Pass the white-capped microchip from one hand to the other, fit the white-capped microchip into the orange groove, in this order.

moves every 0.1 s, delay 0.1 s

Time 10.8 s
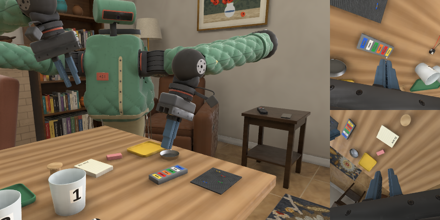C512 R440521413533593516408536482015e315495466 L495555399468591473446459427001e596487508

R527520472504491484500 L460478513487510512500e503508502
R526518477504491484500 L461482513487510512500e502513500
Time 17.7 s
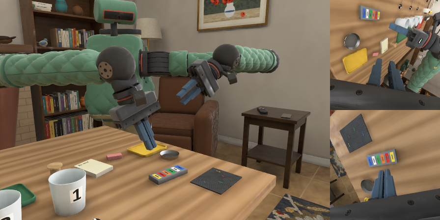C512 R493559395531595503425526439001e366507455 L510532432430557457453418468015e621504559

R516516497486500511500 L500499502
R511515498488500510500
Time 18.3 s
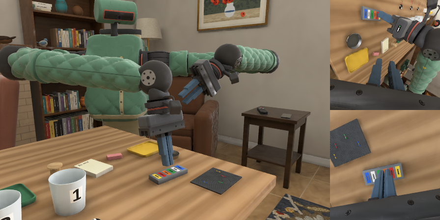C512 R501568394514598483423500436001e377504455 L511532432430557458453418468015e621504559

R499502501
R499500501
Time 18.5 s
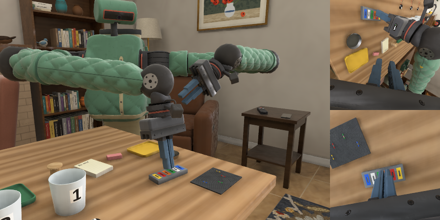C512 R501570394514598483423500436001e377504455 L511532432430557458453418468015e621504559

hold
hold
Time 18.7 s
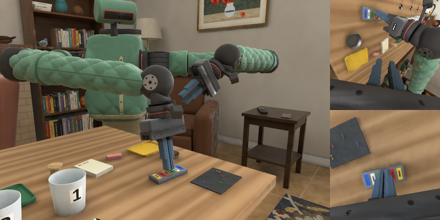C512 R501570394514598483423500436001e377504455 L511532432430557457453418468015e621504559

hold
R499500501
R499502501499500499500
R499503501
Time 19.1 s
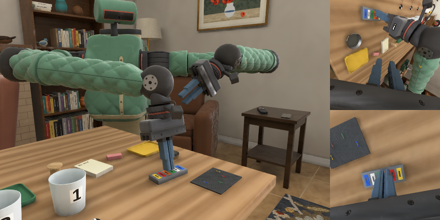C512 R501571394514597483423500436001e377505455 L511532432430557457453418468015e621504559

R498503501
R499502501
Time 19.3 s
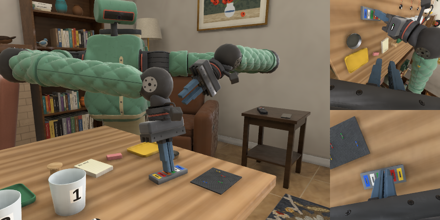C512 R501572394515597482423500436001e377505455 L511532432430557458453418468015e621504559

hold
hold
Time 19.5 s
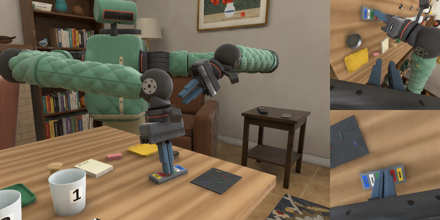C512 R501572394515597482423500436001e377505455 L511532432430557457453418468015e621504559

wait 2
R499498501500500500514
hold
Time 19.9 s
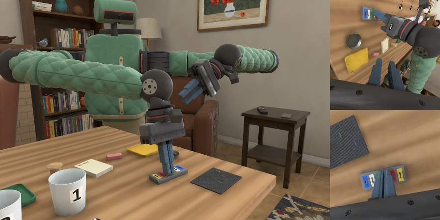C512 R501572394515597482423500436001e377505455 L511532432430557457453418468015e621504559

hold
hold
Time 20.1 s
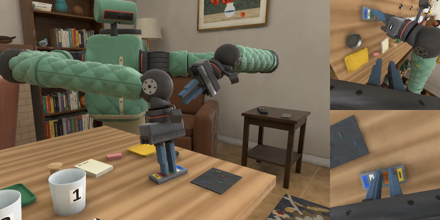C512 R501572394515597482423500436015e377505455 L511532432430557458453418468015e621504559

R499495501
R499491501
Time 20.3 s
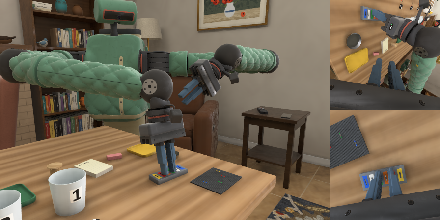C512 R501572394515597482423500436015e377505455 L511532432430557458453418468015e621504559

R498480502
R496467504
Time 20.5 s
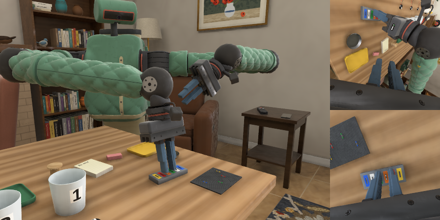C512 R501569394515597482423500436015e377504455 L511532432430557458453418468015e621504559

R495459505
R495461507
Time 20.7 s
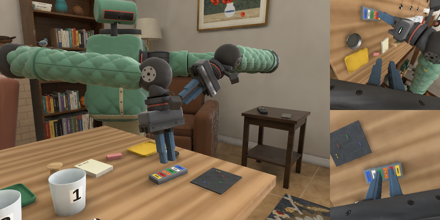C512 R500561395515597482423500436015e375499455 L511532432430557458453418468015e621504559

R496468507
R496476505
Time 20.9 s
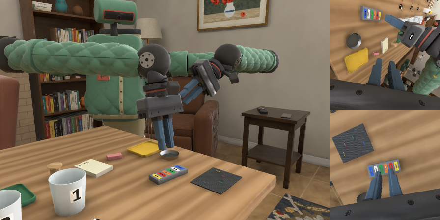C512 R499554396515597482423500436015e374496456 L511532432430557457453418468015e621504559

R497483503
hold
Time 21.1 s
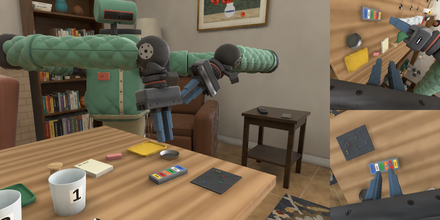C512 R499551396515597482423500436015e373494456 L511532432430557457453418468015e621504559

hold
R499498501
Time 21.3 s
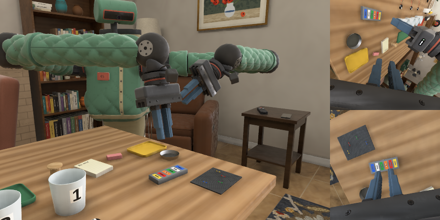C512 R499550396515597482423500436015e373494456 L511532432430557458453418468015e621504559

hold
hold
